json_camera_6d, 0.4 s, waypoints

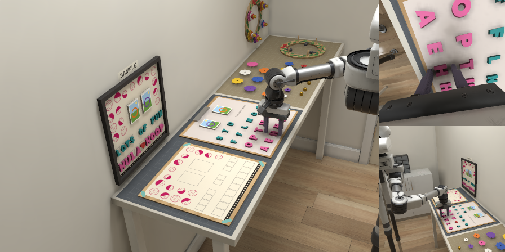R 324 19 1617, 8 83 55, -88 -20 44, 44. Base. Camera 929, -7 -84 -54
{"arm": {"position": [0.324, 0.019, 1.617], "rotation": [-0.475, 0.512, -0.716, -0.877, -0.203, 0.436], "gripper": 0.044}, "base": [0.000, 0.000, 0.000]}

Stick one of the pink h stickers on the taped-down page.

{"arm": {"position": [0.324, 0.019, 1.617], "rotation": [-0.475, 0.512, -0.716, -0.876, -0.203, 0.437], "gripper": 0.024}, "base": [0.000, 0.000, 0.000]}
